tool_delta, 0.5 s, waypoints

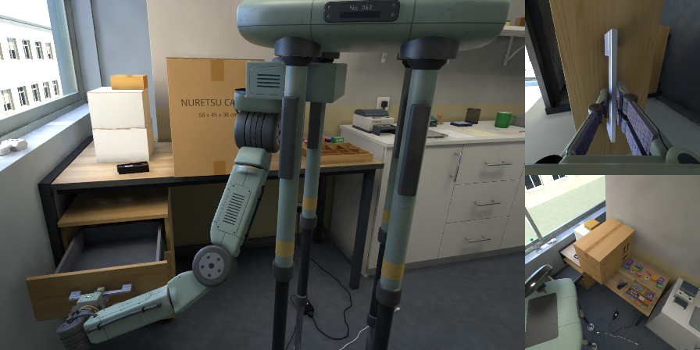R -484 692 831, -25 30 92, 7 96 -29, 10. Base. Camera 1194, 1 33 94, 100 -2 0

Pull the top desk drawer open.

R499499499499500500518 B500500500
